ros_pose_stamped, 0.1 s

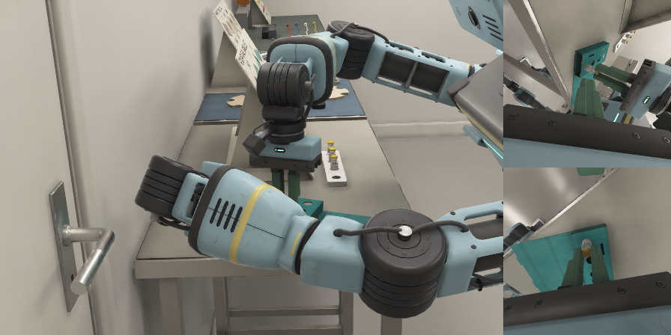R 530 -21 900, 0 0 -100, 92 -39 0, 13. L 592 61 922, -46 -72 -52, -27 -44 86, 0. Base. Camera 550 1016 1341, 3 -94 -34, -100 -2 -4
right_pose: {position: {x: 0.5297, y: -0.0213, z: 0.9002}, orientation: {x: 0.832, y: 0.554, z: 0.000, w: 0.002}}
right_gripper: {position: 0.0128}
left_pose: {position: {x: 0.5921, y: 0.0610, z: 0.9224}, orientation: {x: 0.836, y: -0.242, z: -0.140, w: 0.472}}
left_gripper: {position: 0.0000}
base: {forward: 0.0000, left: 0.0000, turn_left: 0.000}

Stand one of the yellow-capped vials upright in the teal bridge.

right_pose: {position: {x: 0.5297, y: -0.0213, z: 0.8942}, orientation: {x: 0.832, y: 0.555, z: 0.001, w: 0.003}}
right_gripper: {position: 0.0088}
base: {forward: 0.0000, left: 0.0001, turn_left: 0.000}
